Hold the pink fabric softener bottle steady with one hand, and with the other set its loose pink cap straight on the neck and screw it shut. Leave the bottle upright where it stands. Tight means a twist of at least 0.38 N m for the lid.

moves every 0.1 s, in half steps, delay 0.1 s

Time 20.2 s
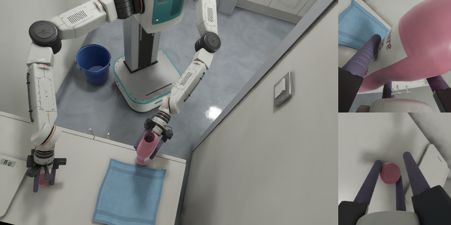C564 R406761276481577439477436426058e404694412 L504743309450516415450414514084e583722450

hold
hold
hold
hold
hold
R499496504
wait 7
R501490504
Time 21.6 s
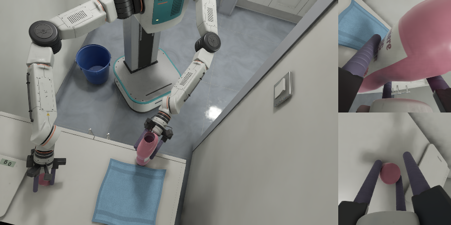C564 R406761276481577439477436426058e404694412 L504743309450516415450414514084e583722450

R501468504
R504442504500496500500
R510418504501486499500
R516400507504476499500
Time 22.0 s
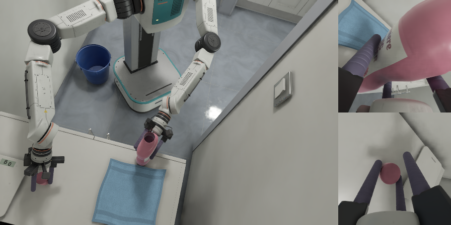C564 R407750276484577439481437425058e402693414 L504743309450516415450414514084e583722450

R521388510506468500500
R527382510503462500500
R528378508501460499500
R527380510501460499500e518472479
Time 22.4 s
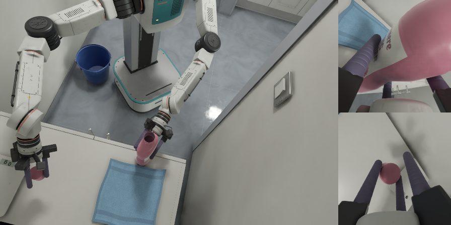C564 R412728278499579439499439421058e402691415 L504743309450515415450414514084e583722450

R528380511500460500500e524468473
R530380510500458500500e534460472
R533380513497458500500e538452470
R543388517496460499500
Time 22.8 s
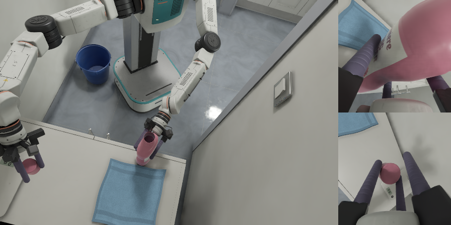C564 R419699280521579442526438426058e407682410 L504743309450516415450414514084e583722450

R568416525496468499500
R598452535497474500500
R611482539499480501500
R615498540500484500500
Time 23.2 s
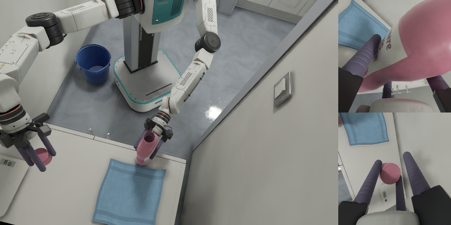C564 R435687285532577445540436434058e409678409 L504743309450515415450414514084e583722450

R618504543501486499500
R616504542501486499500
R616502542501484499500
R618502543501486499500
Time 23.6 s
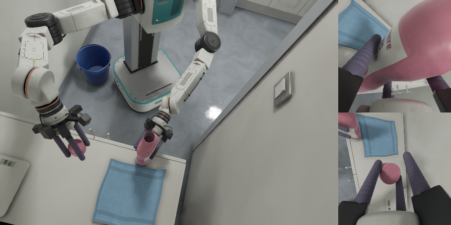C564 R463688295539578450548437439058e408680410 L504743309450516415450414514084e583722450

R616502542500486500500
R616504542499486499500
R615502540500486497500
R606500538499486499500
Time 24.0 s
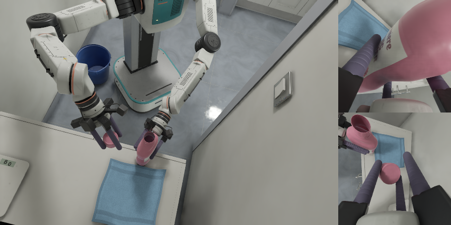C564 R486689303543577454553437443058e409679409 L504743309450515415450414514084e583722450

R582500531499490499500
R554500522500492500500
R526498514
hold
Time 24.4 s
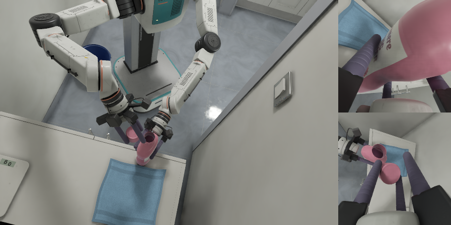C564 R502689308546577457557437448058e413676406 L504743309450516415450414514084e583722450

hold
R500496503
hold
hold
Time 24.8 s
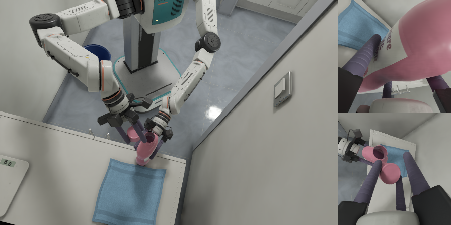C564 R502689308547577457557437448058e413676406 L504743309450516415450414514084e583722450

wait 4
R504496504
R523498506e514504486
R547500507e523496483
R559504508e527490481
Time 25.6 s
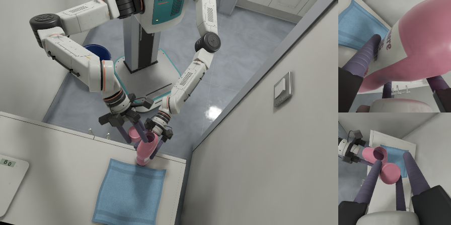C564 R505690308547577457557437447058e416676404 L504743309450516415450414514084e583722450

R558502507499500499500e525490483
R537512505
R516520504
R504512504
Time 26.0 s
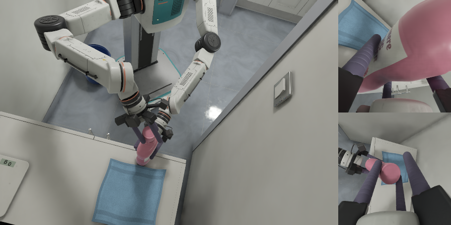C564 R515692309547577457557436448058e419674402 L504743309450516415450414514084e583722450

R501500504
hold
hold
hold
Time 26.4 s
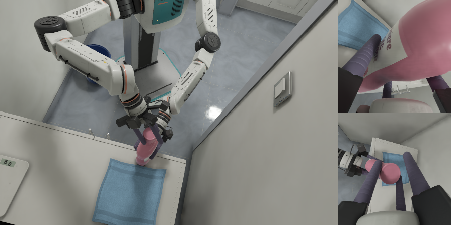C564 R516694309547577457556436448058e419675402 L504743309450516415450414514084e583722450

R501504504
R501508504
R501508504
R501504504
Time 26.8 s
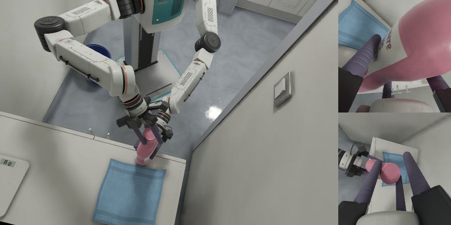C564 R516695309547577457556436448058e418676402 L504743309450516415450414514084e583722450

R501502504
R500500503
hold
R501498504
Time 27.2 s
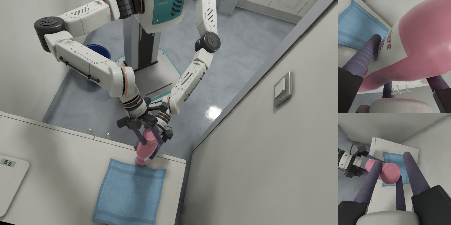C564 R516696309547577457556436448058e418676402 L504743309450516415450414514084e583722450

hold
hold
hold
R499502504
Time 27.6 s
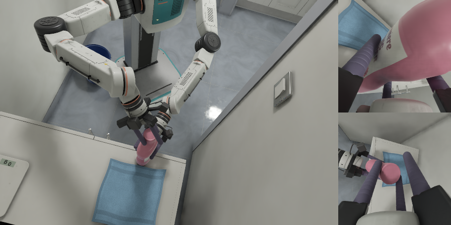C564 R516696309547577457556436448058e418676402 L504743309450516415450414514084e583722450

R499506504
R501508504
R501508504
R501508504
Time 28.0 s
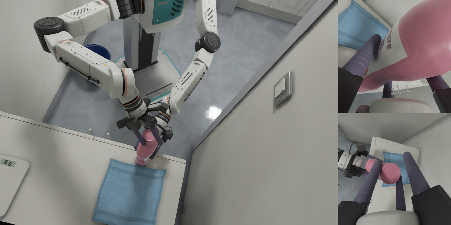C564 R516698309547577457556436448058e418677402 L504743309450516415450414514084e583722450

R500508503
R500508503
R500508503
R501508504
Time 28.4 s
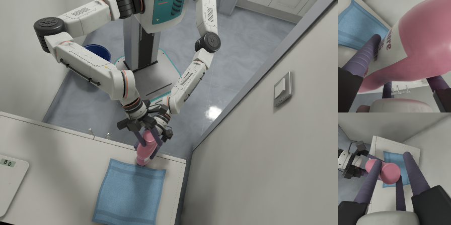C564 R516701309547577457556436448058e417678402 L504743309450516415450414514084e583722450

R501508504
hold
hold
hold
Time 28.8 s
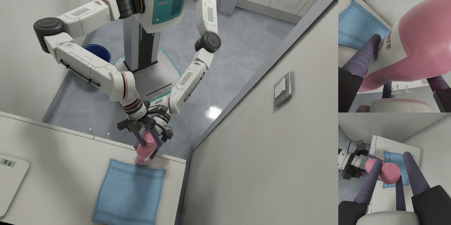C564 R516702309547577456556436448058e417678403 L505743309450516415450414513085e583722450

hold
hold
hold
R501500504500500500532
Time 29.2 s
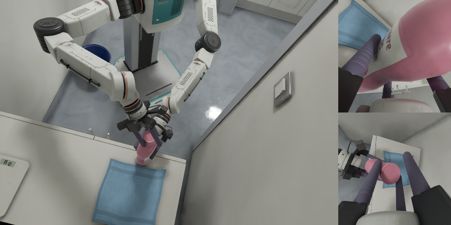C564 R516702309547577456556436448058e417678403 L505743309450516415450414513085e583722450

hold
hold
hold
R500498506503500503500
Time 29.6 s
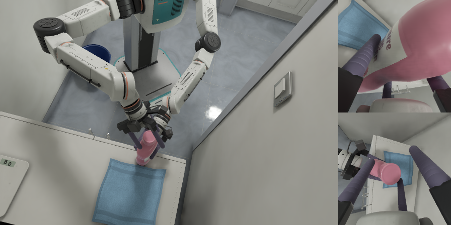C564 R516703309547577457556436448090e417679403 L504743309450516415450414513085e583722450

R496500507513500513500
R493502510523500525500
R493500513531500534500
R489500514536502538500
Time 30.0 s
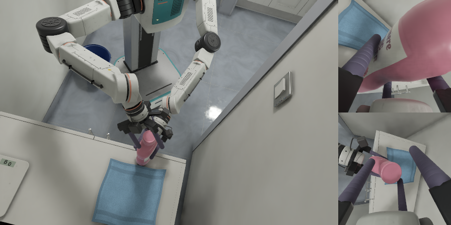C564 R515704310536587467564451441090e427671398 L504743309450516415450414513085e583722450

R487502516537502539500
R487502516536502538500
R490504513530502532500
R493508510523504525460
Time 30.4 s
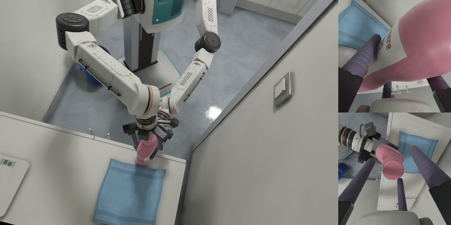C564 R512705312512599490572484432090e443661394 L504743309450516415450414514085e583722450

R496506507513504515460
R499502507503502506460
R497500506500500500470
R499498504500500500500
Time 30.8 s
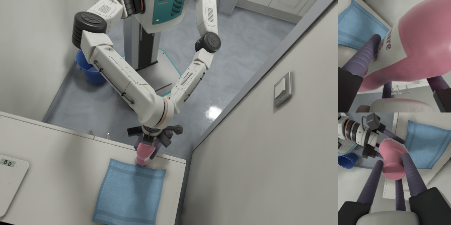C564 R511707313500600500571500430050e454658392 L505743309450516415450414514085e583722450

hold
hold
hold
R500500503500528500500
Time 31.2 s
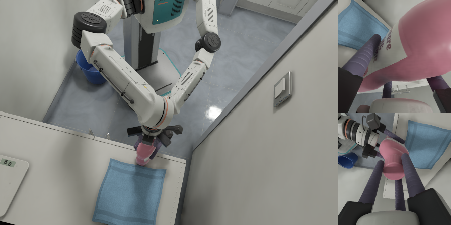C564 R511707313500600501571501430048e454658392 L504743309450516415450414513085e583722450

R500500503500556500500
R501502504499570501500e503520491
R501502504499578501500
R500502503499582501500
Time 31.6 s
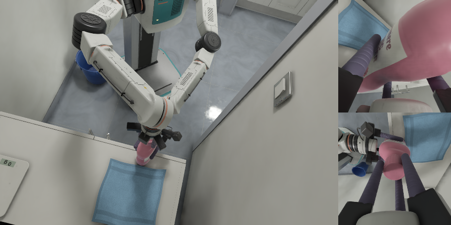C564 R511707313500600501536501407048e454660392 L505743309450516415450414514085e583722450

R500502503499584501500
R500502503499584501500
R500502503499582501500
R500502503500582500500
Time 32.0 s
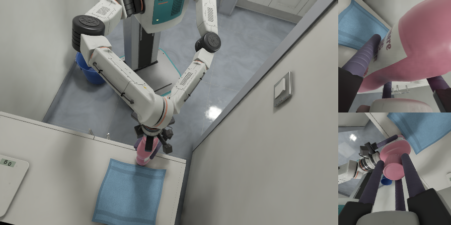C564 R511707313500600500482500402048e453661391 L505743309450516415450414514085e583722450

R500502503500584500500
R500502503500584503500
R500502503500582503500
R500502503501582501500
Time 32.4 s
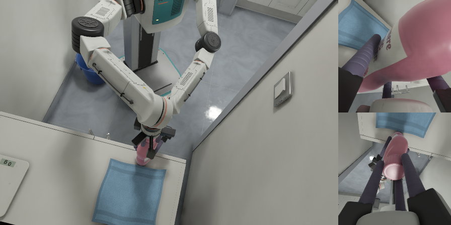C564 R511707313500600500422500437048e453662391 L505743309450516415451414513085e583722450

R499502504500584500500
R499502504500584500500
R500502503501582501500e511518491
R501502504501582501500
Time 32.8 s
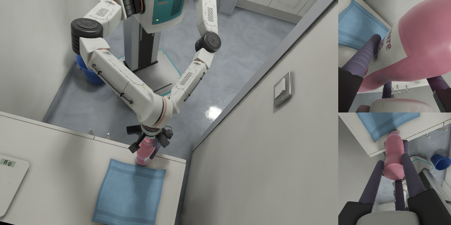C564 R511707313501600500400501496048e452664390 L504743309450516415450414513085e583722450

R501502504501584501500
R501502504501584501500
R501502504501582501500
R500502506500582500500
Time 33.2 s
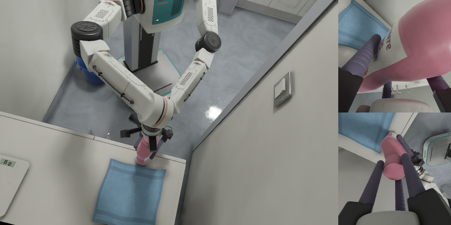C564 R511707313500600500413500549048e452665390 L504743309450516415450414513085e583722450

R499502504501582499500
R500502503503582500500
R501502504503584500500
R501502504501584499500
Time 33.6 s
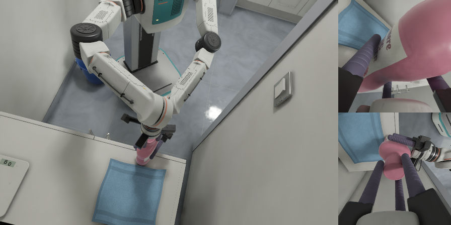C564 R511707313500600500458500591048e452667389 L504743309450516415450414513085e583722450

R501502504501578499500
R501502504501574499500
R501502504501564499500
R501502504501550499500
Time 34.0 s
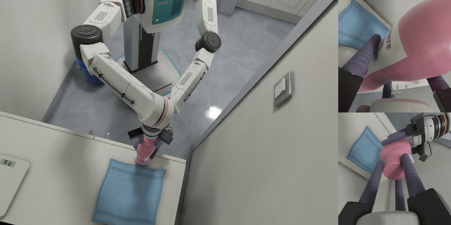C564 R511707313499600499516501599048e452669389 L504743309450516415450414513085e583722450

R501502504501534499500
R501502504501520499500
R500502503501512499500
R500502503501510499500
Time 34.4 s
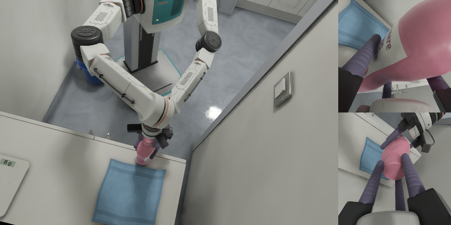C564 R511707313499600500542501591048e452669388 L504743309449516415450414513085e583721450

R500502503501508499500
R501502501501510499500
R501502501501510499500
R501502504500510497500
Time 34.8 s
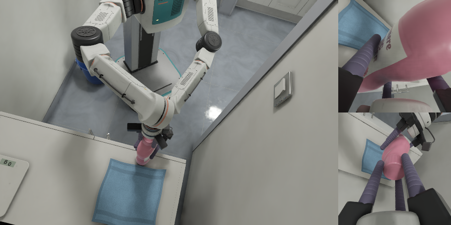C564 R511707313499600500548501588048e453669388 L504743309449516416450414513085e584721450

R500502503500510497500
R501502501501510499500
R501502501501510499500
R501502501500510497500
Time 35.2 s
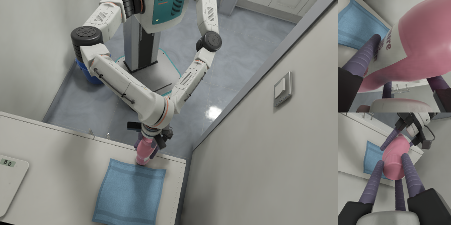C564 R511707313499600500552501585048e453669388 L504743309449516416450414514085e584720450

R500502503500510497500
R501502501500512497500
R501502501500512497500
R500498503500500500500 L500496506500500500500
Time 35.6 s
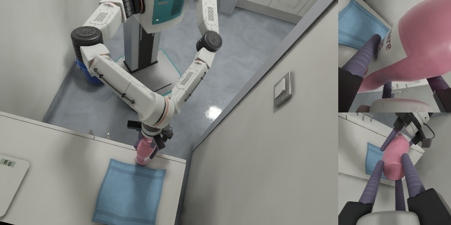C564 R511707314499600500556501583048e452670388 L504743310449516416450414514085e584720450

hold
hold
R501498507 L501496510
hold
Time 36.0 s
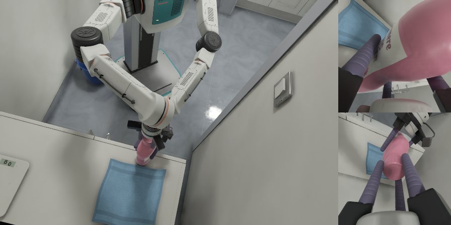C564 R511707313499600499557501582048e452670388 L505743309449516415450414514085e583721450

hold
R500498506500502500500
R500498506500508500500
R500498503501512499500 L500496508
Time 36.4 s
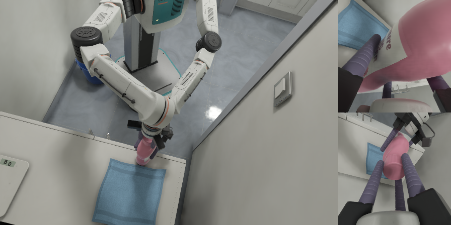C564 R511707314499600499558502582048e452670388 L505743309448516416450414514085e584720450

R501498501500514500500
R500498500500512500500
R499498501499508499500
hold
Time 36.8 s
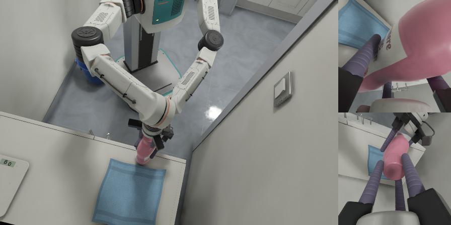C564 R511707314498600500562501578048e453670388 L505743310447517417451414514085e585718449

hold
R501498501497508500500
R501498501497512500500
R500498500499512499500
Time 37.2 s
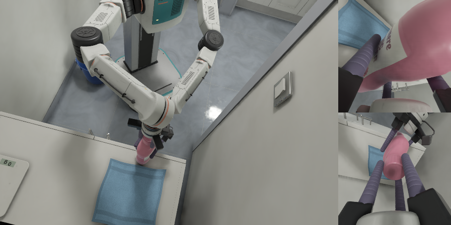C564 R511707314498600500564501577048e452670388 L505743310447517417451414514085e585718449

hold
hold
hold
R500498500499510499500
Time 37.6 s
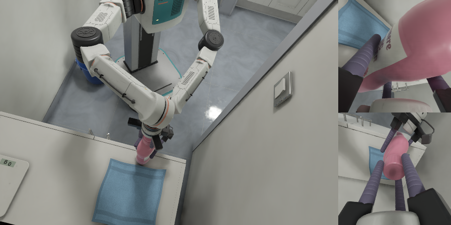C564 R511707314499600500566501575048e453670388 L505743310447517417450414514085e585718449

R500498500499516499500
hold
hold
R500498503500500500500
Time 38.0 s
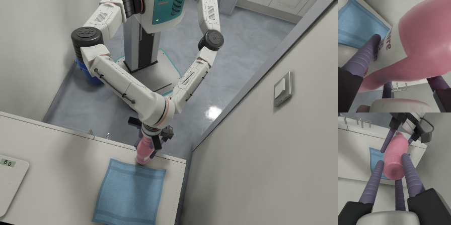C564 R511707314499600500569501572048e453670388 L505743310447517417450414514085e585718449

hold
hold
hold
R501498504500502500538
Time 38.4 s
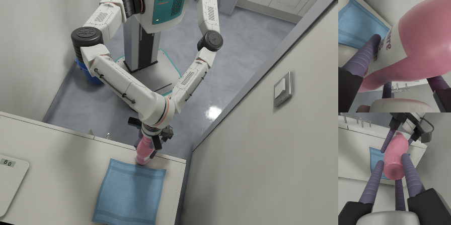C564 R511707314498600500568501573048e453670388 L504743310448517416450414514085e585719449

hold
hold
hold
hold
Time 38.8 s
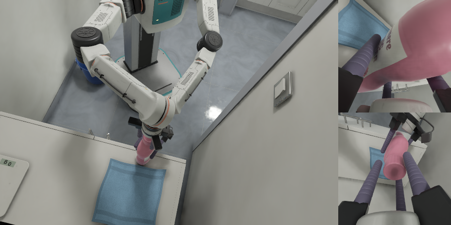C564 R511707314498600500569501573083e453670388 L505743309449516416450414514085e584721450

hold
R501494504
R499484501494490506500
R496472499487474516500
